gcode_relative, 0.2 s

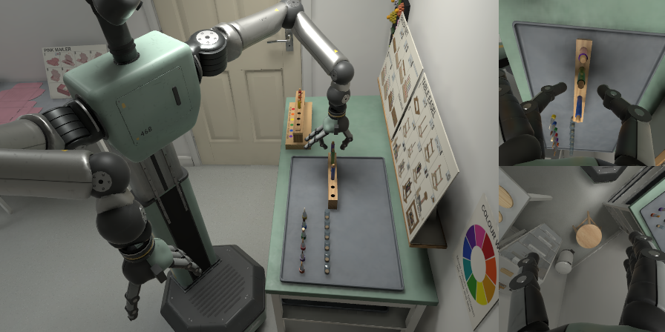R 488 -273 424, 0 0 -100, 0 100 0, 126, tips 0 -75 145, 23 74 147, 0 74 147, -23 74 147. L 329 534 151, -2 -2 -100, 79 61 -3, 45, tips 0 32 145, 23 -102 130, 0 -30 146, -23 -103 129. Base. Camera 932 -333 1114, -57 43 -70, 69 71 -12

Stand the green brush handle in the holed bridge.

T2 G91 G1 X-0.1 Y-0.5 Z-19.0 A0.3 B0.5 C0.0 S35.8
T2 M100 (thumb) 0.0 -1.5 0.0
T2 M100 (middle) 0.0 1.7 0.0
